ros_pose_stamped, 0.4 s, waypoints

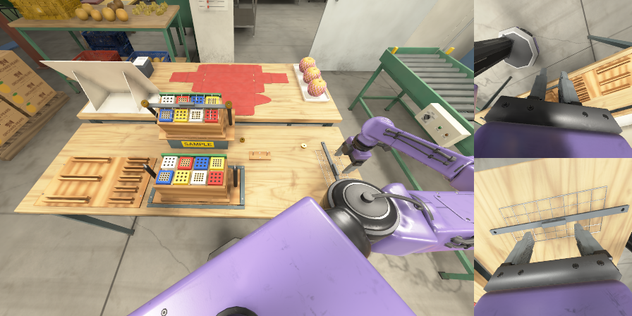R 191 -626 70, 0 0 -100, -87 49 0, 80. L 309 384 322, 0 0 -100, 94 35 0, 26. Base. Head -31 57. Camera 111 -36 666, 47 -28 -83, -51 -86 0
right_pose: {position: {x: 0.1910, y: -0.6262, z: 0.0704}, orientation: {x: -0.503, y: 0.864, z: 0.001, w: 0.002}}
right_gripper: {position: 0.0805}
left_pose: {position: {x: 0.3094, y: 0.3835, z: 0.3224}, orientation: {x: 0.572, y: 0.820, z: 0.000, w: 0.000}}
left_gripper: {position: 0.0259}
base: {forward: 0.0000, left: 0.0000, turn_left: 0.000}
head: {pan: -0.536, tilt: 0.987}

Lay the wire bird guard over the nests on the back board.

right_pose: {position: {x: 0.1897, y: -0.6266, z: 0.0145}, orientation: {x: -0.503, y: 0.864, z: 0.001, w: 0.002}}
left_pose: {position: {x: 0.3095, y: 0.3837, z: 0.3224}, orientation: {x: 0.572, y: 0.820, z: 0.000, w: 0.000}}
base: {forward: 0.0001, left: 0.0000, turn_left: 0.000}
